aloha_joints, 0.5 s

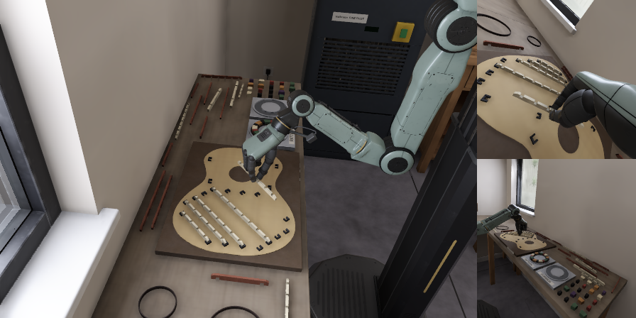R joints -2 -2 123 20 -86 -28, 512 101 88, 4 2 -100, 82 57 4, 0, tips 20 47 149, 22 67 151, 8 54 76, -13 51 68. Torso joints 723. Base. Camera 450 1018 865, 10 -78 -61, -98 -17 5
[-0.032, -0.041, 2.151, 0.351, -1.506, -0.494, 0.00, 0.020, 0.047, 0.149, 0.022, 0.067, 0.151, 0.008, 0.054, 0.076, -0.013, 0.051, 0.068, 0.723, 0.000, 0.000, 0.000]

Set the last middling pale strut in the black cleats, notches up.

[-0.241, -0.114, 2.125, 0.308, -1.375, -0.431, 0.00, 0.021, 0.055, 0.146, 0.023, 0.059, 0.147, 0.008, 0.054, 0.076, -0.013, 0.051, 0.068, 0.723, 0.000, 0.000, 0.000]
